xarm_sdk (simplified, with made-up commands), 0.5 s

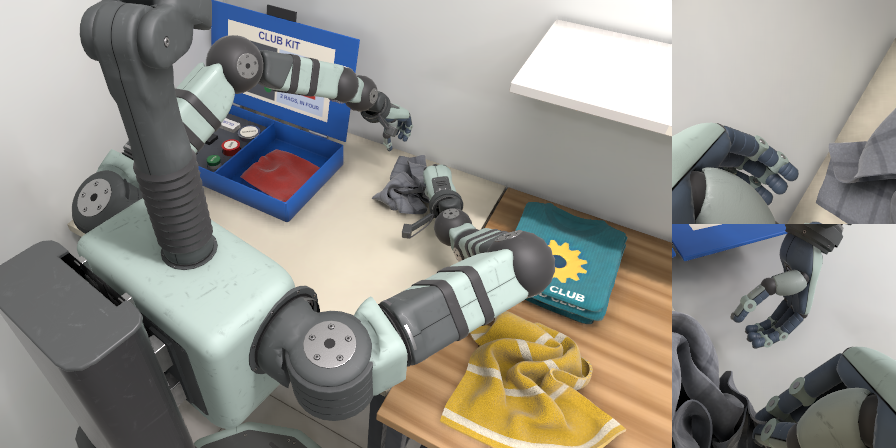R 652 -3 53, 59 41 -70, 46 54 70, 0, tips 13 33 105, 19 41 105, 5 40 106, -10 38 102. L 696 118 84, 8 -1 -100, -99 11 -8, 34, tips 13 -16 104, 18 -63 105, 3 -63 105, -11 -63 102. Base. Camera -192 -446 853, 54 46 -70, 64 -77 -1
right.set_servo_cartesian([652.3, -3.4, 53.1, 134.9, 7.3, 132.1])
right.set_gripper_position(0)
right.move_thumb(13.2, 33.4, 105.1)
right.move_index(18.6, 40.5, 105.0)
right.move_middle(5.0, 39.9, 106.3)
right.move_ring(-10.2, 37.8, 102.3)
left.set_servo_cartesian([696.2, 118.0, 84.1, -175.4, -0.1, -96.6])
left.set_gripper_position(358)
left.move_thumb(12.9, -16.3, 104.3)
left.move_index(17.6, -62.8, 105.2)
left.move_middle(3.4, -62.8, 105.3)
left.move_ring(-10.6, -62.9, 101.8)
base.move(0.0, 0.0, 0.0)

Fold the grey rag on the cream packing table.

right.set_servo_cartesian([651.6, -8.3, 53.4, 134.9, 7.3, 132.1])
right.move_thumb(16.6, 63.3, 89.4)
right.move_index(15.6, 25.7, 97.6)
right.move_middle(4.0, 29.9, 100.5)
right.move_ring(-10.2, 38.5, 102.3)
left.set_servo_cartesian([716.7, 115.8, 57.9, -169.7, -0.1, -90.1])
left.set_gripper_position(188)
left.move_thumb(12.9, -23.7, 104.4)
left.move_index(17.6, -53.8, 105.2)
left.move_middle(3.4, -55.6, 105.3)
left.move_ring(-10.6, -55.5, 101.8)
